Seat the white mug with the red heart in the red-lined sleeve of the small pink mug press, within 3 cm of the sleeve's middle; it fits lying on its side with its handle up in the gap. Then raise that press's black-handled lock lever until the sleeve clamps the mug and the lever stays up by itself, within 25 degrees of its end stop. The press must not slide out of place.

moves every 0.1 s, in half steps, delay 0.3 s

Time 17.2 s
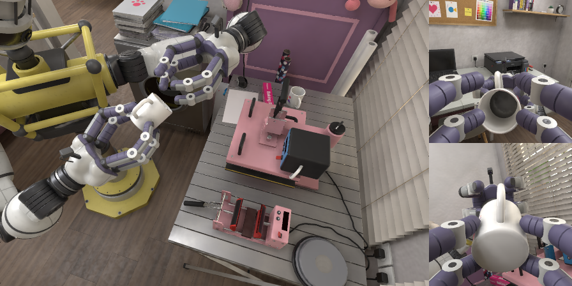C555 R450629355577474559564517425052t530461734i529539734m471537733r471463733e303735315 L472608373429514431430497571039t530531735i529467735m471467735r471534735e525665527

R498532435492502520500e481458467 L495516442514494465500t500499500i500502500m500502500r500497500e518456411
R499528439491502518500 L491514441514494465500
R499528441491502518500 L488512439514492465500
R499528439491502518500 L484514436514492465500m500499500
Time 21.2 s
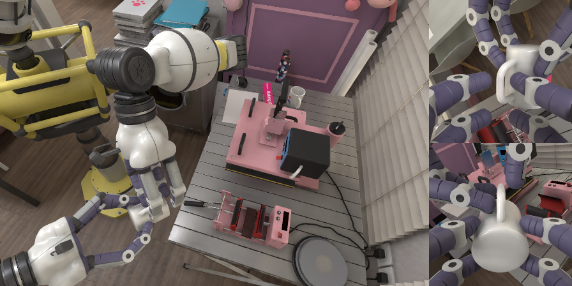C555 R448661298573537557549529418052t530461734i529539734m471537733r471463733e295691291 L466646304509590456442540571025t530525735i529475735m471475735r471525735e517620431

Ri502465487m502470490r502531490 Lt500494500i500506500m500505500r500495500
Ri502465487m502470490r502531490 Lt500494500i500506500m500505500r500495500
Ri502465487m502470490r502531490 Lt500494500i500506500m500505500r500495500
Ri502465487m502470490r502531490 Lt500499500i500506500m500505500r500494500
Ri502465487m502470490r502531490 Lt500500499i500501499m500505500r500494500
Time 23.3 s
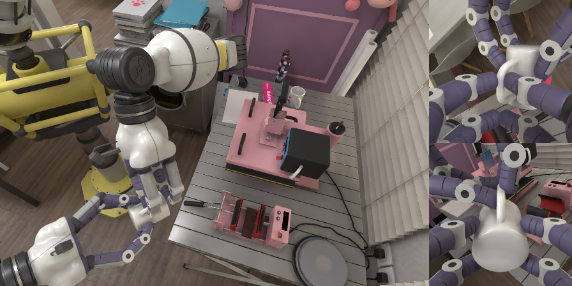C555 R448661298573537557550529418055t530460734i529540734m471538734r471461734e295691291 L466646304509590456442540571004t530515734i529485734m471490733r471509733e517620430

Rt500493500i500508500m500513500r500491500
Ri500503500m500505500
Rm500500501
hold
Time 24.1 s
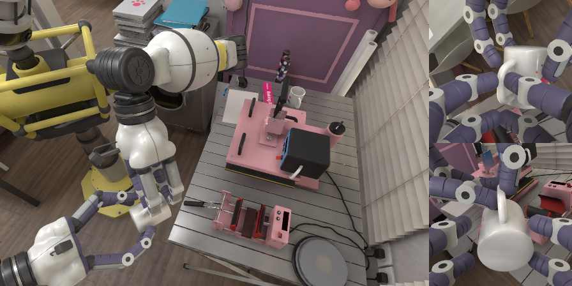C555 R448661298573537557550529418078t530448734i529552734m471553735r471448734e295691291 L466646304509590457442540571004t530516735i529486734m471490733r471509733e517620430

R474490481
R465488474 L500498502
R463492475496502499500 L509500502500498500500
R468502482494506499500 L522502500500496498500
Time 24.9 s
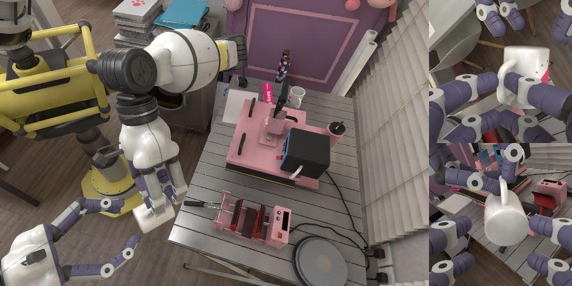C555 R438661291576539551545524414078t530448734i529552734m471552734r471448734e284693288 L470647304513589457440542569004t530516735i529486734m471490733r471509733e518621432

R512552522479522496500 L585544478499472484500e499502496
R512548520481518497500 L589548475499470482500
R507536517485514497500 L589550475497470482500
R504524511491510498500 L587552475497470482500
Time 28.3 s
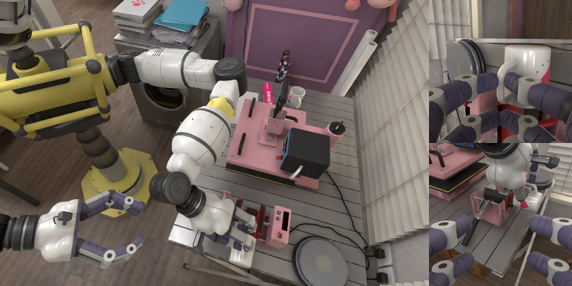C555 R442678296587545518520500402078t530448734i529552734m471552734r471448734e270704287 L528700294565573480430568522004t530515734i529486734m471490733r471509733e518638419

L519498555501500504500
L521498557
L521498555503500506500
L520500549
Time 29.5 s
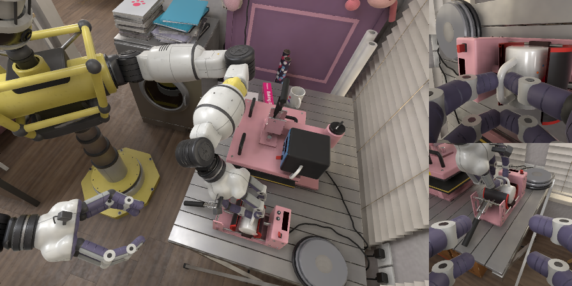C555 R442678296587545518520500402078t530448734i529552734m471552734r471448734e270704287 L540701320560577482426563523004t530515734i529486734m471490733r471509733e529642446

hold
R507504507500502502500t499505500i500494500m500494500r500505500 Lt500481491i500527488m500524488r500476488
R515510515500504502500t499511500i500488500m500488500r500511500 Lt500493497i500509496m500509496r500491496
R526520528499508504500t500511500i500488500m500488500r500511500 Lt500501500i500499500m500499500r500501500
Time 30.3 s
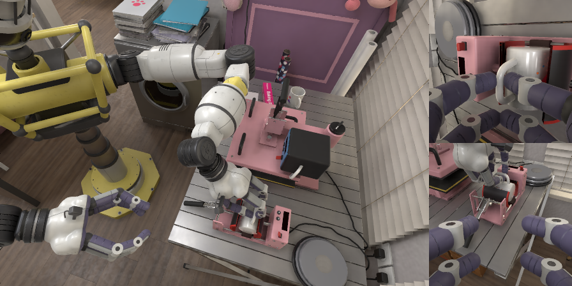C555 R446681300587547514516501401056t529459734i529541734m471540734r471458734e272704287 L540702320560578481426563523008t530516734i529483735m471488734r471511734e529642447

R554540559500520508500t500510498i500485496m500485496r500514497e565502522 L493486503t500506500i500492500
R554542559500518508500t500499501i500500501m500500501r500500501e572504527 L487472505
R558544558500518508500t500496503i500507503m500508503r500494503e575500530 L483460505498500502500i500501500
R556542557498518509500t500494503e576498534 L478444510493502505500i500501500r500501500
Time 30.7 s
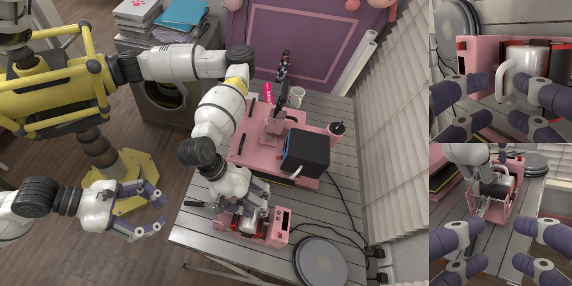C555 R458690312585552503502502400038t529467732i529531732m471529732r471469732e283703290 L540701321560578481426563523033t530529734i529471734m471474734r471526734e529642447

R556542558498518509500t500497501 L474428515487504509500m500499500
R553544555499518506500 L479416520482508514500e507484558
R550548547499516506500 L480408522477510519500
R543548533499512504500 L480406532474510521500
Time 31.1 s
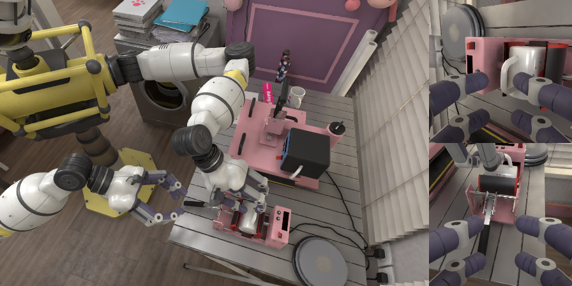C555 R470699323581558492489501401044t529465735i529535734m471535735r471465734e299703296 L535691322558578478425562521033t530529734i529471734m471472734r471528734e529639449

R536550520499508504500 L483408540472512522500
R527556505 L485414548472512522500
R524558497 L484414556472512522500
R519552494 L485426552475510519500e503524591
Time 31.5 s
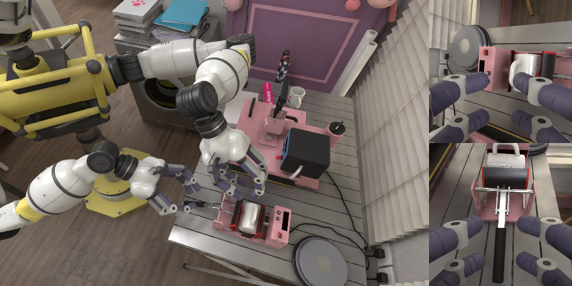C555 R480710332577561483479500402046t529464735i529536735m471536735r471464735e313703305 L530671327546580461418555517033t530529734i529471734m471471734r471529734e531638463

R515544493 L490440545481510516500e500520573
R509532494 L492456532486508513500e498514555
R506520497 L496474519490504510500e498512533
R504510497 L498486509
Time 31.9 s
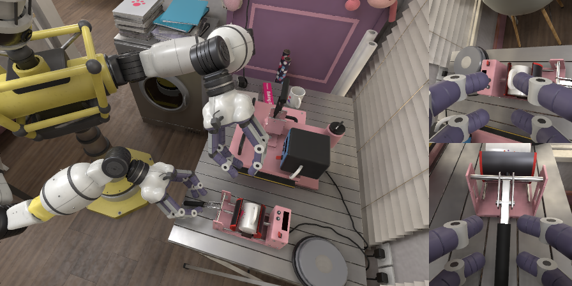C555 R485721331576562482478500403046t529464735i529536735m471536735r471464735e316707308 L526654337531575442412546513033t530529734i529471734m471471734r471529734e533643484

hold
hold
hold
hold
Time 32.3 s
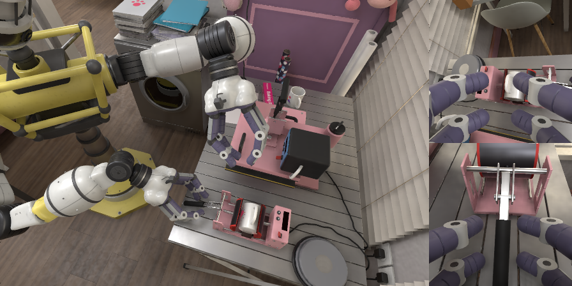C555 R486725331577562482478500402046t529464735i529536735m471536735r471464735e316710309 L525648341525573437410542513033t530529734i529471734m471471734r471529734e533646492

hold
L500502500
L502504498
hold
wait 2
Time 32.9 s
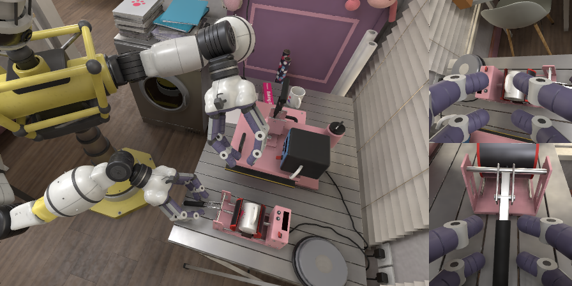C555 R486725331577562482478500402046t529464735i529536735m471536735r471464735e316710309 L525648341525573437410542513033t530529734i529471734m471471734r471529734e533646492

Rm500493501r500507501
Rm500494502r500506502
Rm500493501r500507501
Rm500491499r500509499
Rm500490499r500510499
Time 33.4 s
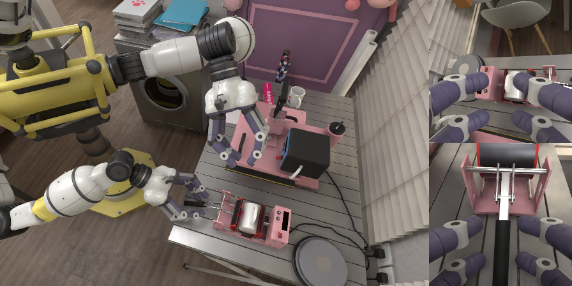C555 R486725331577562482478500402046t529464734i529536735m471533736r471467735e316710309 L525649341525573437410542513033t530529734i529471734m471471734r471529734e533646492

Rm500490498r500510498
Rm500490498r500510498
Rm500490498r500510498
Rm500492498r500508498
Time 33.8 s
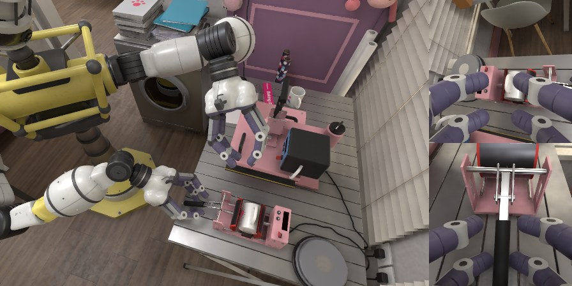C555 R486725331577562482478500402046t529464734i529536735m471522735r471478735e316710309 L525649341525573437410542513033t530529734i529471734m471471734r471529734e533646492

Rr500505499
hold
hold
R496492501
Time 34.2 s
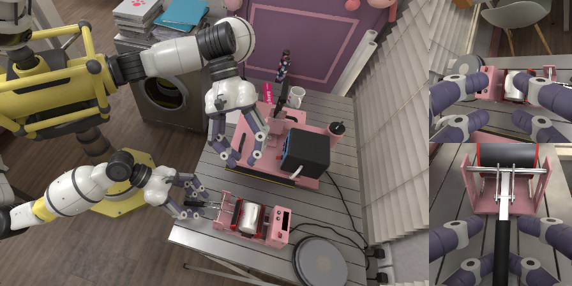C555 R486725331577562482478500402046t529464734i529536735m471512733r471488733e316710309 L525649341525573437410542513033t530529734i529471734m471471734r471529734e533646492

R491482504
R485468505m500497499
R479452506m500495498r500504498e497486493
R477438506m500492497r500506497
R481436508m500490496r500508496
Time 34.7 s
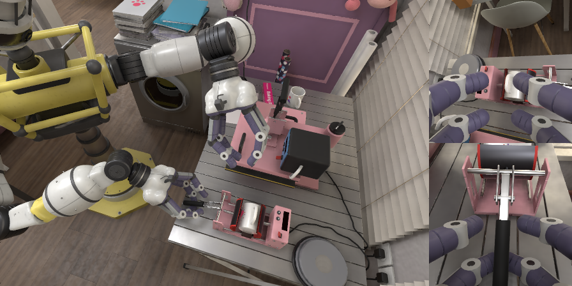C555 R485722331577561482478500403046t529464734i529536735m471512734r471488734e315709308 L525649341525573437410542513033t530529734i529471734m471471734r471529734e533646492

R489434504m500488495r500510496
R494432503m500487495r500511495
R500430502m500487494r500512495
R506430499
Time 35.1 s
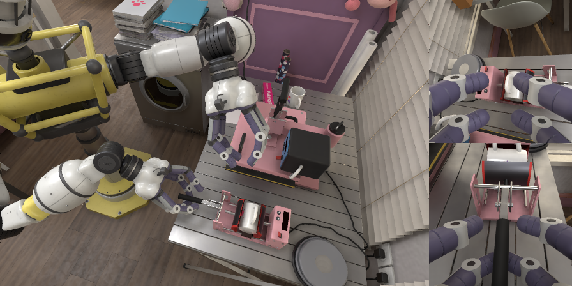C555 R481711332577561482478500402046t529464734i529536735m471511734r471489733e315705306 L525649341525573437410542513033t530529734i529471734m471471734r471529734e533646492

R514436497m500498499r500501500e524462508
R520440496m500499499
R523444494m500498499
R525446491m500495497
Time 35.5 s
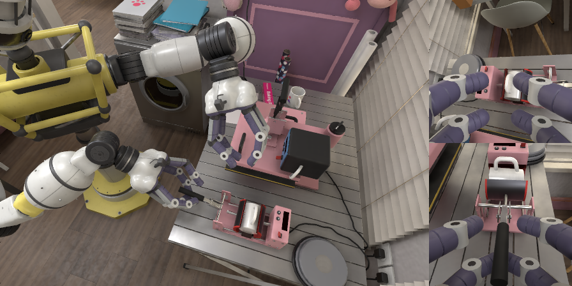C555 R482697332577562482478500402046t529464734i529536735m471511733r471490733e318695306 L525649341525573437410542513033t530529734i529471734m471471734r471529734e533646492

R525456493m500492496r500502499
R525460493m500489495r500504498
R525466493m500487494r500505497
R522472496r500506496
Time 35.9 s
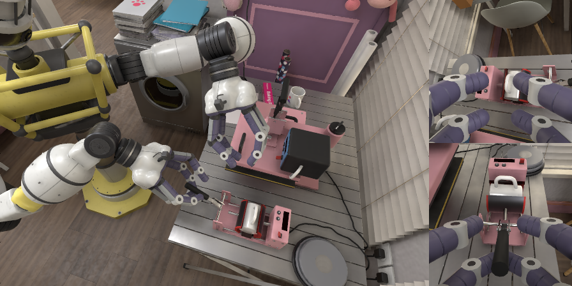C555 R487685330576562483478500402046t529464734i529536735m471513734r471489734e323687308 L525649341525573437410542513033t530529734i529471734m471471734r471529734e533646492

R516478497m500487494r500507496
R512484500r500507497
R509494502m500488495r500505498
Rr500502500
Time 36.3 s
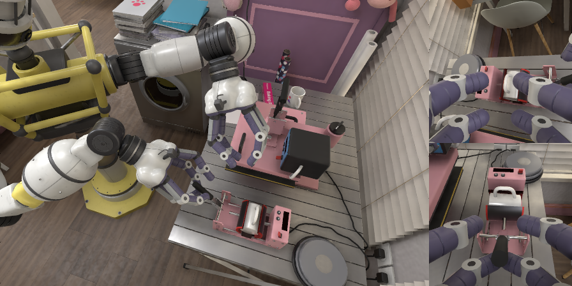C555 R492680329576563483478500402046t529464734i529536735m471511733r471490732e327681310 L525649340525573437410542513033t530529734i529471734m471471734r471529734e533646492

Rm500488496r500501500
Rm500489496r500501500
R501502504t500501500i500499500m500520501r500476502
R493506507502500498500t500489500i500511500m500542500r500471501
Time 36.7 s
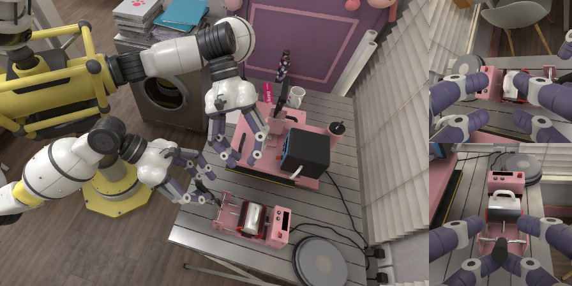C555 R493678328576562482478499403046t529464734i529536735m471511733r471489733e328679311 L525649341525573437410542513033t530529734i529471734m471471734r471529734e533646492

R481510508t500488500i500512500m500549500r500468501e488520492
R459508510t500490500m500523500e479522484
R442498515m500502501e467518476 L498500500
R428482520e464506472
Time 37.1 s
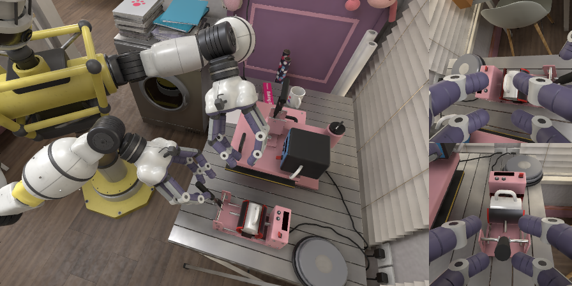C555 R492679330577562482478500403057t529458735i529541735m471538734r471466734e328680311 L525649341525573437410542513033t530529734i529471734m471471734r471529734e533646492

R429468522m500495501e469494475
R444470517
R463478511 L500500498
R483490505
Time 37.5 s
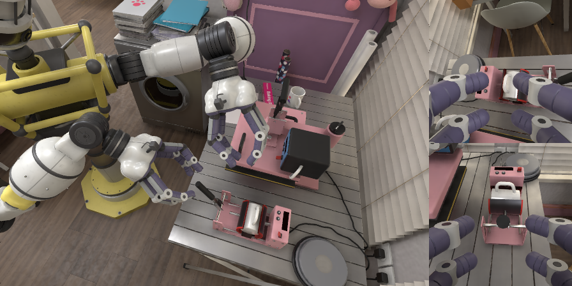C555 R477675334578560482477500403070t529452735i529548735m471549735r471452735e319684304 L525649341525573437410542513033t530529734i529471734m471471734r471529734e533646492

hold
hold
hold
R498500500
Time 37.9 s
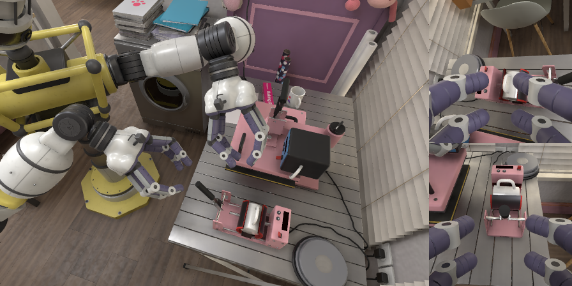C555 R472672335577561482477500403070t529452735i529548735m471548735r471452735e318682303 L525649341525573437410542513033t530529734i529471734m471471734r471529734e533646492

hold
hold
hold
hold
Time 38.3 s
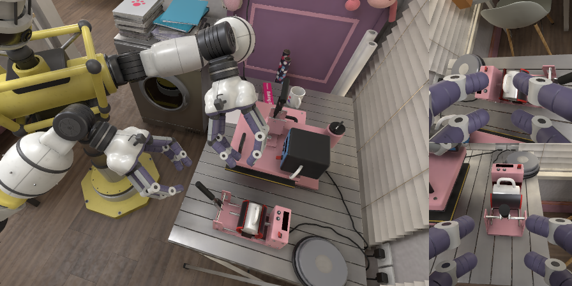C555 R471672335577562482478500403070t529452735i529548735m471548735r471452735e318682303 L525649341525573437410542513033t530529734i529471734m471471734r471529734e533646492

hold
hold
hold
hold
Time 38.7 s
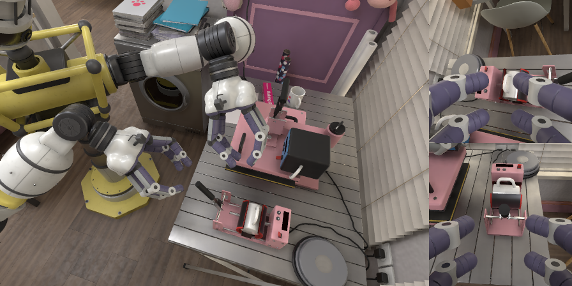C555 R471672335577562482478500403070t529452735i529548735m471548735r471452735e318682303 L525649341525573437410542513033t530529734i529471734m471471734r471529734e533646492

hold
hold
hold
hold
